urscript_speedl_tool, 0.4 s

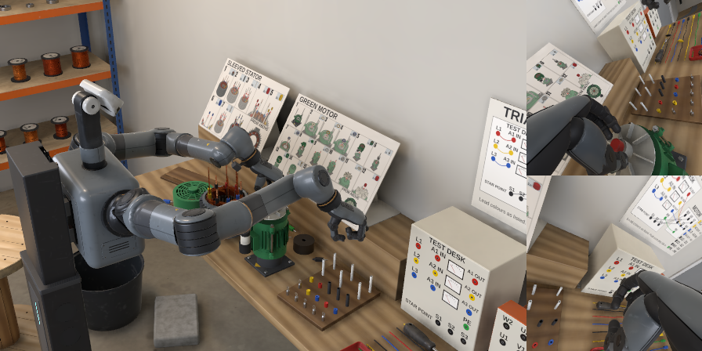R 229 999 1462, 0 100 -1, 100 0 7, 6, tips 17 31 108, 25 62 109, 6 44 75, -13 40 66. L 25 1052 1764, -1 100 0, -100 0 3, 30, tips 17 -24 124, 26 -70 125, 6 -70 125, -13 -41 64. Base. Camera 1292, 0 48 88, 100 0 0

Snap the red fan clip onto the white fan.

speedl(in_tool([0.000, 0.000, 0.000, 0.00, 0.00, 0.00]), a=5) # right
rq_move(240) # right
set_thumb([0.000, 0.000, 0.000]) # right
set_index([0.000, 0.000, 0.000]) # right
set_middle([0.000, 0.000, 0.000]) # right
set_ring([0.000, 0.000, 0.000]) # right
speedl(in_tool([-0.005, 0.000, -0.023, 0.00, 0.00, 0.00]), a=5) # left
rq_move(176) # left
set_thumb([0.000, 0.000, 0.000]) # left
set_index([0.000, 0.000, 0.000]) # left
set_middle([0.000, 0.000, 0.000]) # left
set_ring([0.000, 0.001, 0.003]) # left
set_base([0.000, 0.000, 0.000])
